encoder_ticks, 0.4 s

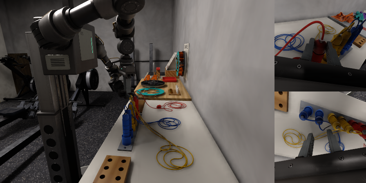R joints 108 22 -110 135 -69 3 -4, 376 -157 277, 0 0 -100, -42 91 0, 33. L joints 23 43 -88 123 29 -18 -155, 394 49 166, 63 -75 -21, -77 -64 -1, 29. Torso joints 836. Base. Camera 473 -924 474, -6 96 -26, 100 5 -2
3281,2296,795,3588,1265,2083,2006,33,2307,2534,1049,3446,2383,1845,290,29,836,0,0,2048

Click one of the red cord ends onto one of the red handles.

3280,2296,795,3587,1265,2083,2006,33,2302,2531,1048,3430,2384,1858,287,46,836,0,0,2048
